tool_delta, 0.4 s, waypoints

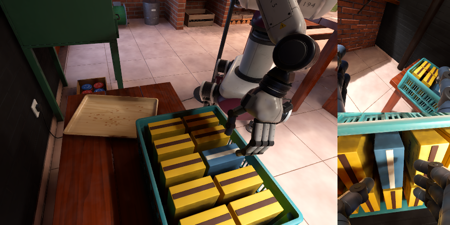R 200 371 311, -27 94 -19, 34 -9 -94, 56, tips 0 -38 145, 23 36 147, 0 36 147, -23 36 147. L 618 192 292, -59 15 -80, -80 -28 53, 126, tips 0 76 145, 23 -74 147, 0 -74 147, -23 -74 147. Camera 594, 3 67 74, 100 -5 0

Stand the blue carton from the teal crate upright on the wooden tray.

R489494548500500500501t500500500i500500500m500500500r500500500 L500500500
